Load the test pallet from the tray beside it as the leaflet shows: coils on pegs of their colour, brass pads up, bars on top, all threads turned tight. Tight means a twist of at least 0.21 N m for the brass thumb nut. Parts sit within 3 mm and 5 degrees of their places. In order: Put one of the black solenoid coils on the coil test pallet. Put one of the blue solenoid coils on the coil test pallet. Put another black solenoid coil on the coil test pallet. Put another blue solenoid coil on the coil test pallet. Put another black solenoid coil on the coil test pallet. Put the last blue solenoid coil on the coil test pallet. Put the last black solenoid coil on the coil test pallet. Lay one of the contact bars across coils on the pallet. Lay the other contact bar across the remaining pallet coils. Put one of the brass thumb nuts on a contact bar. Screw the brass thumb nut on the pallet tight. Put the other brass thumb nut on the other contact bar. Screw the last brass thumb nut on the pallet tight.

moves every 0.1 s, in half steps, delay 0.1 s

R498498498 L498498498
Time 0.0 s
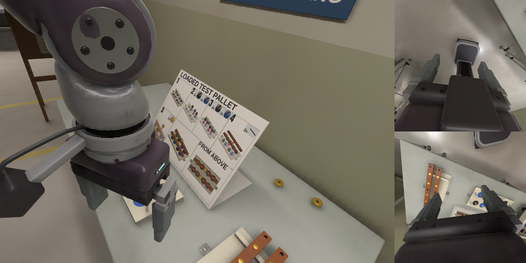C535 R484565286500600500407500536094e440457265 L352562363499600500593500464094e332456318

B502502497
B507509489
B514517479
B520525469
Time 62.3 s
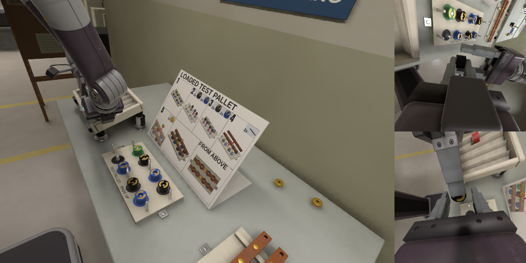C535 R432589382460573555580500559052e428484334 L431585384543568441541427445023e368490401

R498498498500500500460
R498498498500500500460
R498498498500500500460
R500498500500500500490
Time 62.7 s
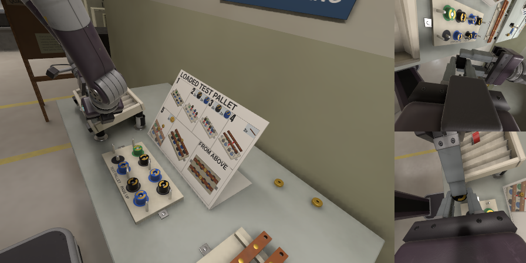C535 R432589382460573555580500560032e428484334 L431585384544568441541427445023e368490401

R498498500500500500490
R498498500500500500490
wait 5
L498498498500500500517
hold
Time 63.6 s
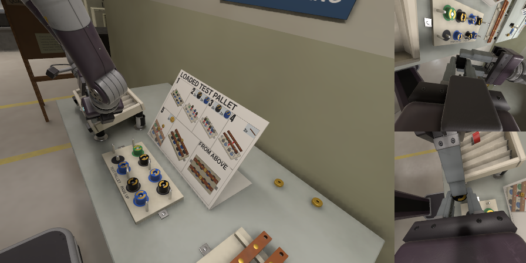C535 R432589382459573555580500560032e428484334 L431585384544568441541427445024e368490401

hold
L498498498
R500502500 L496496501
R503506495498500498500 L491488508
R510514490492502493500 L484478520505502503500
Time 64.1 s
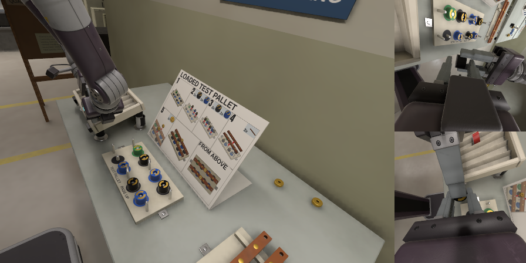C535 R432589382459573555580500560032e429484334 L431585385543569442542427445040e368490401

R515522484485500489500 L477476536512502508500
R518526480478500482500 L475482544519500514500
R522528479470500476500 L476488550527500519500
R524526480464500473500 L476494552532502524500
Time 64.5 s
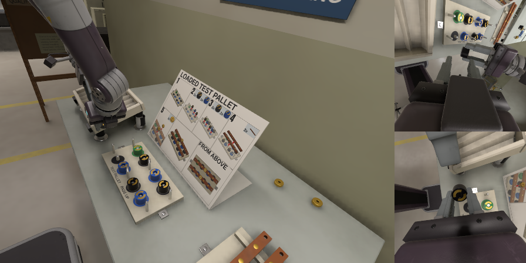C535 R437594378467583545580500559032e428485335 L426581393538578449547437438040e365484402

R524526480464500473500 L479494554534500525500
R524526480464500473500 L479494554534500525500
R526524480463500471500 L479494554534500525500
R524526480466500473500 L479494554534500523500
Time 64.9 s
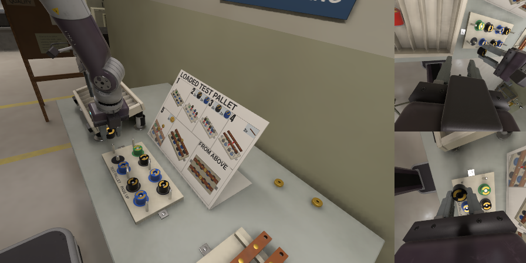C535 R442600374482596523580501559032e425483341 L422580403524591467555460427040e365477400

R519532484473500477500 L478492552534500523500
R514538489480500482500 L479494545531500522500
R509544494487500488500 L484494538526500517500
R503544495 L489494527519500512500
